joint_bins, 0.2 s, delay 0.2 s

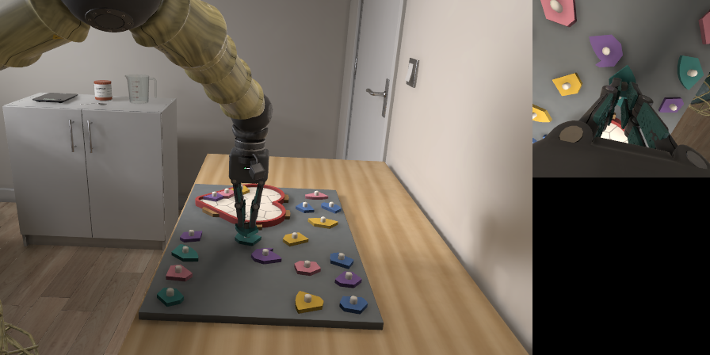R joints 131 56 31 113 -77 -62 -13, 657 -386 886, 0 -1 -100, -82 57 0, 12. Torso joints 615. Base. Camera 163 -1203 1310, 52 79 -33, 84 -54 4

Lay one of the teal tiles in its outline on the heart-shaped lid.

120 103 132 114 142 135 202 0 128 128 128 128
